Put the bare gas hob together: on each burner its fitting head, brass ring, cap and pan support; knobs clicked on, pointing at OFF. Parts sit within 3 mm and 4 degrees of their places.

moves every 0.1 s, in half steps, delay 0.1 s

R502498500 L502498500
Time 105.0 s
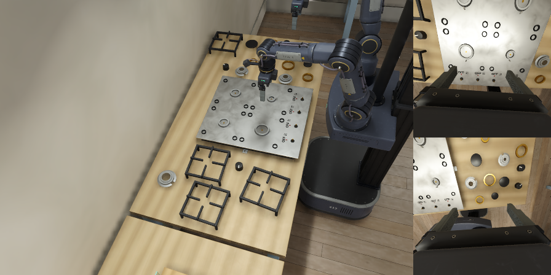C553 R583763609500600500535500594110e662704613 L538787520500600500534500594110e599706476

E490500
E468500
E445500
E436500
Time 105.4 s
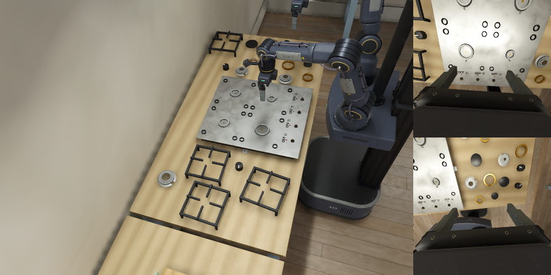C553 R583763609500600500535500594110e662704613 L538787520500600500534500594110e599706476

E451500
hold
hold
hold
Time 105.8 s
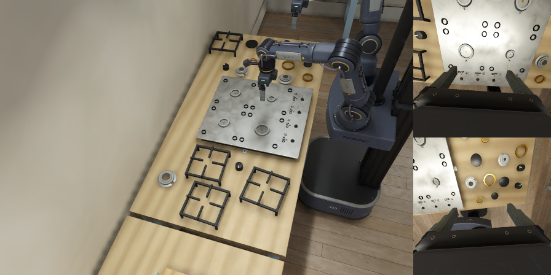C553 R583763609500600500535500594110e662704613 L538787520500600500534500594110e599706476

hold
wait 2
R495522517500506500460 L489510476500492500460
R487548535500510500460 L476522451500484500460
R479566548500514500460 L466530436500480500460
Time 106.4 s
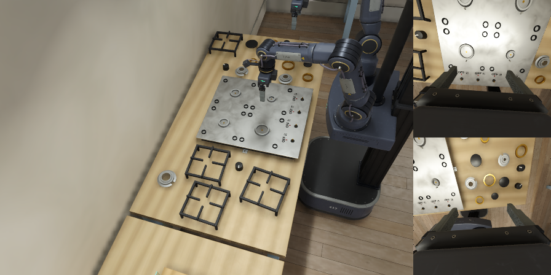C553 R583765611500600500536500593110e661704613 L537788518500600500532500595110e599706475

R476576558501516502460 L461534427500476500500
R477580559501518502473 L457538424501474502460
R476586562500520500500 L455542418501474502472
R475584560500518500500 L458540420500474500500
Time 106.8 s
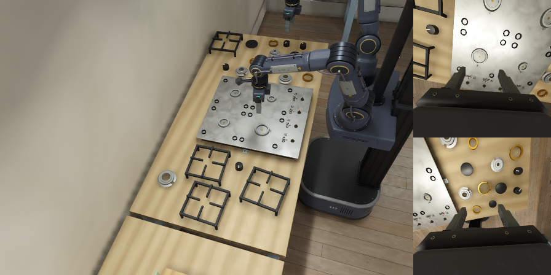C553 R578781622500600500547500588070e654706616 L529796503500600500515500599070e596708474

R476586562501518502500 L455542418498472501500
R477588559501520502500 L455544418498472501500
R478590557501520502500 L456546420501472502500
R479588552501518502500 L459548423501474502500
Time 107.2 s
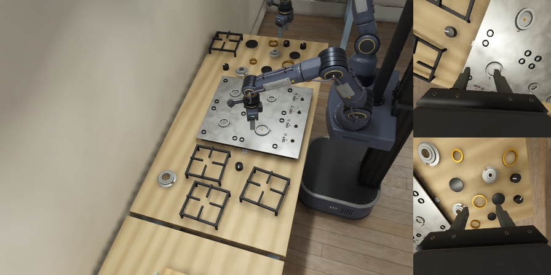C553 R572801636500600499559500580060e643712622 L519805485500600500495500600052e588712472

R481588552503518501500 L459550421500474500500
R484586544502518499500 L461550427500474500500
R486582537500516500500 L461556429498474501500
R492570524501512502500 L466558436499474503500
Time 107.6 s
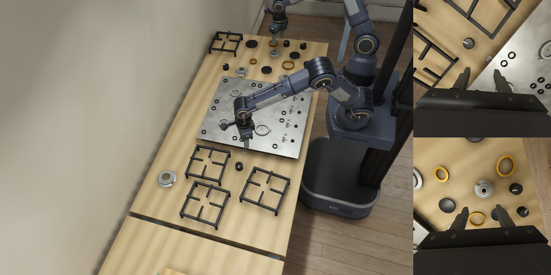C553 R567820647500600500570500572060e632720628 L509816469501600501475500597052e578720470

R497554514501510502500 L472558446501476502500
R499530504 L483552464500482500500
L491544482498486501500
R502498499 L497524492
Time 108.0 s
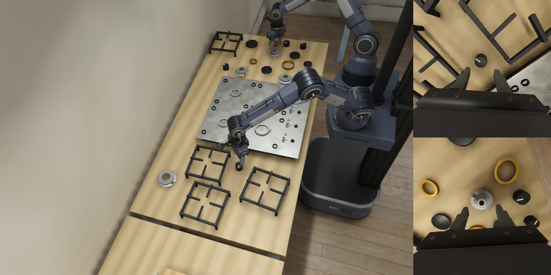C553 R566832650500600500575500566060e626726631 L503829457501600500459500591052e569730468

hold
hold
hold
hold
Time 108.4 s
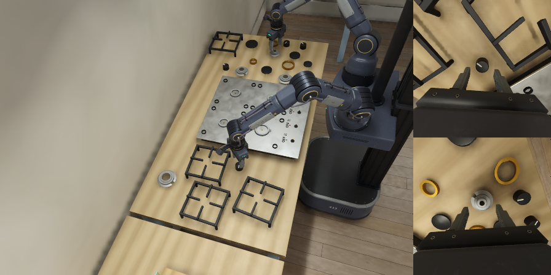C553 R566832650500600500575500566060e626726631 L502832456500600500456500590052e568731468

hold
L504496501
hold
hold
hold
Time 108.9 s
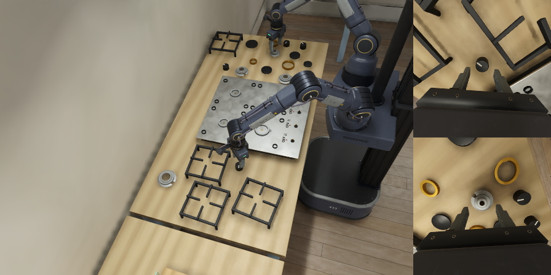C553 R566832650500600500575500566060e626726631 L503832456500600500456500590052e568731468

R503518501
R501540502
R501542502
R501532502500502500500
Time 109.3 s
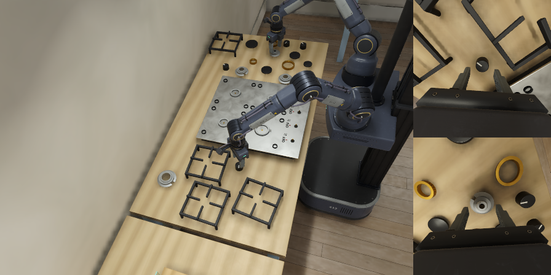C553 R566836651500600500575500566060e624728632 L503832456500600500456500590052e568731468

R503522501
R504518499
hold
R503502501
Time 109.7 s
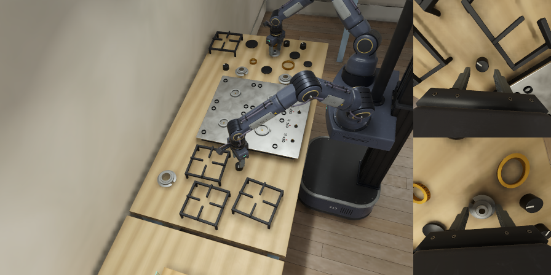C553 R566843651500600500575500566060e622731633 L502832456500600500456500590052e568731468

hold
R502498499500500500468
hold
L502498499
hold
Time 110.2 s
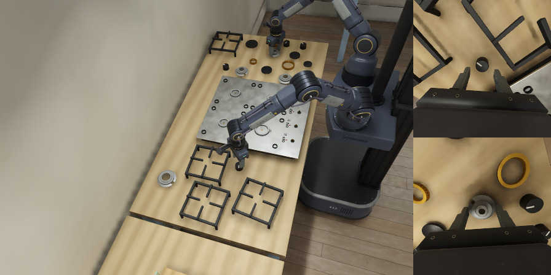C553 R566843651500600500575500566060e622731633 L502832456500600500456500590052e568731468

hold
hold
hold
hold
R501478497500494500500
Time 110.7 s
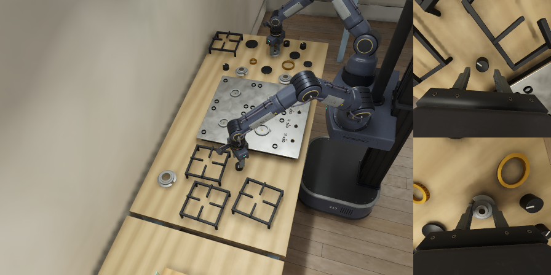C553 R566843651500600500575500566042e622731633 L502832456500600500456500590052e568731468

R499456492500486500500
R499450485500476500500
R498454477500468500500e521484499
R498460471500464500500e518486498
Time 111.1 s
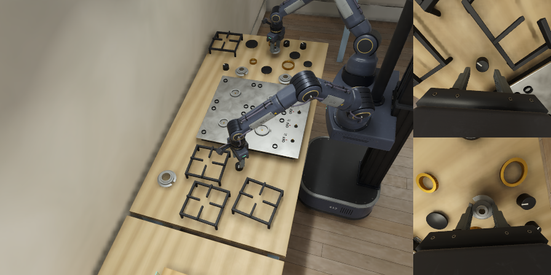C553 R565835648500600500566500575042e624728632 L503832456500600500456500590052e568731468

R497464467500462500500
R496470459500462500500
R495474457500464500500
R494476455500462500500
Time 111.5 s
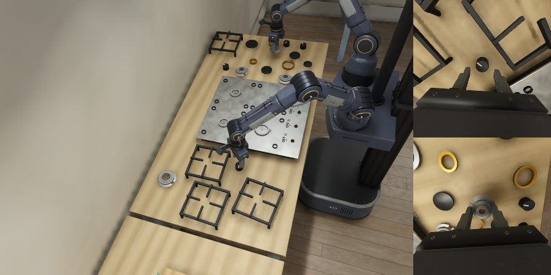C553 R564827640500600500542500591042e628724630 L502832456500600500456500590052e568731468

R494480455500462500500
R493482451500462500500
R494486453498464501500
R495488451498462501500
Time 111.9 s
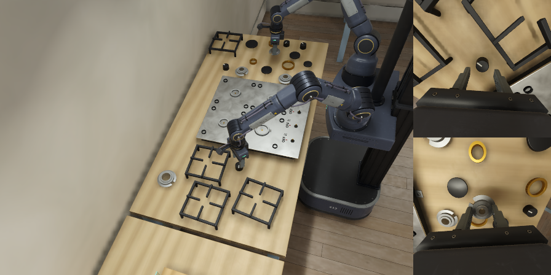C553 R562823630500600500515500599042e628722628 L502832456500600500456500590052e568731468

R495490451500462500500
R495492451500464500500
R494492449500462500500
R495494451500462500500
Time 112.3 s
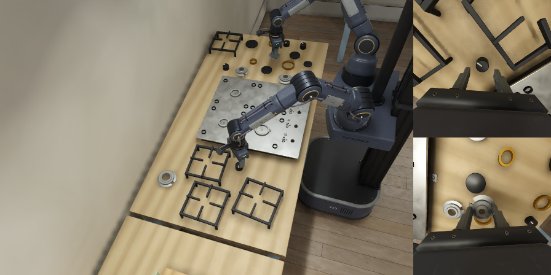C553 R561822620500600500486500599042e627721626 L502832456500600500456500590052e568731468

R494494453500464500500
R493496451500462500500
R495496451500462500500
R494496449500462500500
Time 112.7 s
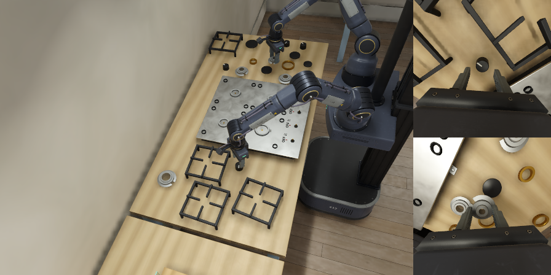C553 R559821609500600500459500591042e625721624 L502832456500600500456500590052e568731468

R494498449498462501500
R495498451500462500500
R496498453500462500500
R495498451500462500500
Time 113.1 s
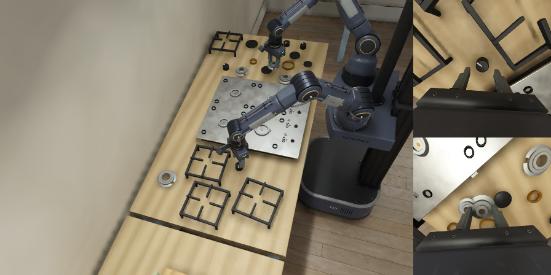C553 R557821598500600500435500576042e622722622 L502832456500600500456500590052e568731468

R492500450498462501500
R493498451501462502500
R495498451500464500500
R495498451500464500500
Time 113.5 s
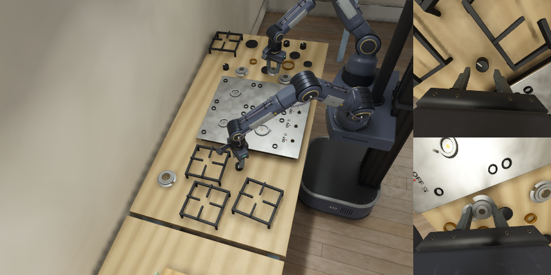C553 R555821587500600500416500554042e617724619 L502832456500600500456500590052e568731468

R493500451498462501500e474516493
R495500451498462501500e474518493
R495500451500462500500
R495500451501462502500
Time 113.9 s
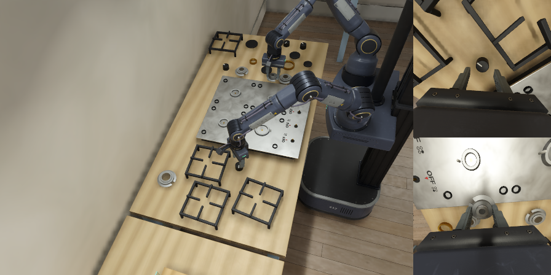C553 R554821576500600500404500528042e612727617 L502832456500600500456500590052e568731468

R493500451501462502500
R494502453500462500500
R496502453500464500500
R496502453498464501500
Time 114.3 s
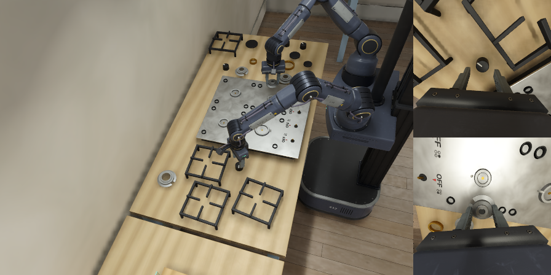C553 R552821567500600500400500503042e607730612 L502832456500600500456500590052e568731468

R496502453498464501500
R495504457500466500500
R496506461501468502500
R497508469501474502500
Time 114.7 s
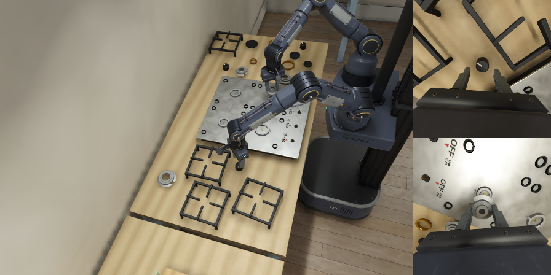C553 R550823555500600500404500473042e602733607 L502832456500600500456500590052e568731468

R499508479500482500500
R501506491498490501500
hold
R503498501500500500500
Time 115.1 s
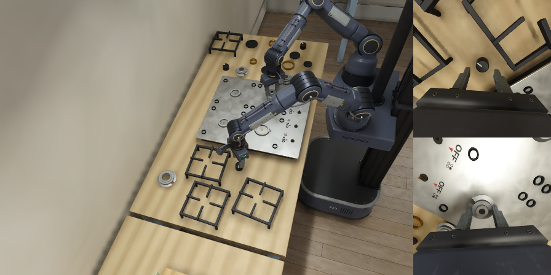C553 R550825551500600500408499462042e599735604 L502832456500600500456500590052e568731468

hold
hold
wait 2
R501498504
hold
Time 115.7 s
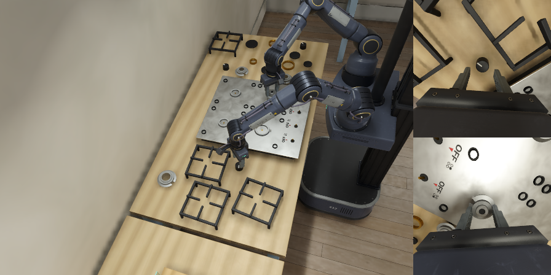C553 R550824551500600500408500462042e599735604 L502832456500600500456500590052e568731468

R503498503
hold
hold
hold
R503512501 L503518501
